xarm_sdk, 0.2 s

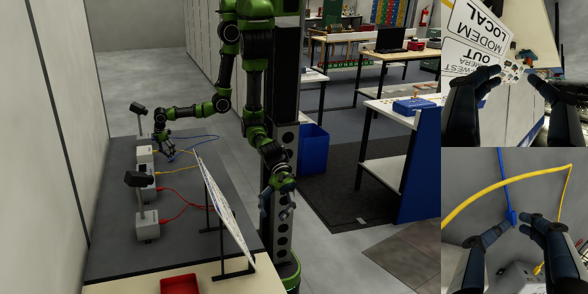R 452 -223 47, -33 30 -90, -69 57 44, 14, tips 0 -15 145, 12 16 146, -12 15 146. L 169 695 229, 51 64 -58, -78 62 0, 44, tips 0 31 145, 12 -30 146, -12 -30 147. Base. Camera 505 1548 899, -18 -89 -42, -98 21 -3
right.set_servo_cartesian([452.5, -223.4, 46.5, 153.7, 0.8, -130.2])
right.set_gripper_position(92)
right.move_thumb(0.0, -15.4, 145.1)
right.move_index(11.5, 15.9, 146.2)
right.move_middle(-11.5, 14.7, 146.5)
left.set_servo_cartesian([169.0, 695.1, 229.3, -180.0, 54.8, -128.3])
left.set_gripper_position(294)
left.move_thumb(0.0, 30.8, 145.3)
left.move_index(11.5, -30.1, 146.4)
left.move_middle(-11.5, -29.8, 146.5)
base.move(0.0, 0.0, 0.0)

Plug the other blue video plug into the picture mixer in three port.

right.set_servo_cartesian([453.5, -225.4, 37.4, 148.1, 0.2, -130.7])
right.set_gripper_position(76)
right.move_thumb(0.0, -16.4, 145.1)
right.move_index(11.5, 15.9, 147.2)
right.move_middle(-11.5, 15.7, 146.5)
left.set_servo_cartesian([168.7, 695.3, 229.2, -180.0, 54.9, -128.3])
left.set_gripper_position(299)
left.move_thumb(0.0, 31.5, 145.2)
left.move_index(11.5, -30.2, 146.3)
left.move_middle(-11.5, -29.9, 146.5)
